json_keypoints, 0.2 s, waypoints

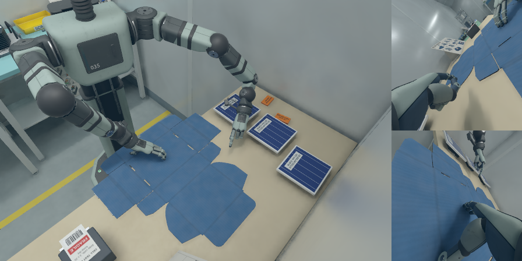R 366 16 797, 1 1 -100, 59 80 2, 81, tips 13 -32 89, 18 111 90, 3 112 90, -11 111 87. L 525 356 838, 23 -26 -94, -61 72 -34, 0, tips 28 -66 79, 24 -92 102, 4 -34 54, -9 -32 49. Base. Camera 991 -182 1710, -53 37 -76, 56 83 2
{"right": {"points": [364.8, 14.7, 917.0, 335.9, -24.1, 796.2, 395.8, 56.8, 797.9], "thumb": [13.2, -31.5, 88.7], "index": [17.7, 110.6, 89.8], "middle": [3.3, 111.7, 89.6], "ring": [-10.7, 110.8, 87.4]}, "left": {"points": [497.7, 387.1, 950.8, 518.8, 363.6, 834.6, 530.9, 349.3, 841.4], "thumb": [27.8, -65.6, 79.5], "index": [23.9, -91.8, 102.2], "middle": [4.2, -34.0, 53.8], "ring": [-8.6, -31.8, 48.8]}, "base": [0.0, 0.0, 0.000]}

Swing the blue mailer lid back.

{"right": {"points": [349.3, 12.8, 915.5, 335.0, -23.4, 791.4, 394.1, 57.3, 801.8], "thumb": [12.2, -31.0, 89.4], "index": [17.7, 110.3, 90.0], "middle": [3.0, 110.1, 91.5], "ring": [-10.6, 111.5, 87.8]}, "left": {"points": [498.2, 387.5, 950.4, 519.3, 363.8, 834.2, 531.4, 349.5, 841.0], "index": [23.8, -91.6, 102.5], "middle": [4.2, -33.9, 53.9], "ring": [-8.6, -31.8, 48.7]}}
